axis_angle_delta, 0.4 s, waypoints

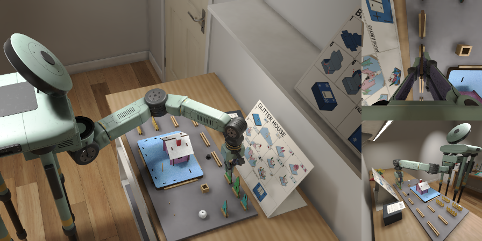R 802 -203 88, 0 0 -100, -100 0 0, 4. Base. Camera 173 -1180 1405, 28 69 -67, 93 -36 2

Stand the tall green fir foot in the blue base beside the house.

position: -0.4 0.7 7.3; rotation: -0.91 -0.21 0.36 0.1; gripper: 0.0
